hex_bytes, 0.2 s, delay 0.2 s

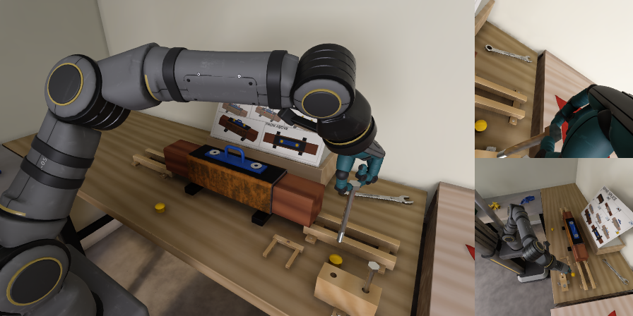R 185 263 362, 0 100 -1, 90 0 44, 6, tips 15 26 90, 15 50 91, 5 38 53. Base. Camera 1348, -1 48 88, 100 2 0

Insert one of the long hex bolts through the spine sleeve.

7E4802804800800800FFF800800800800800800800800800850891800
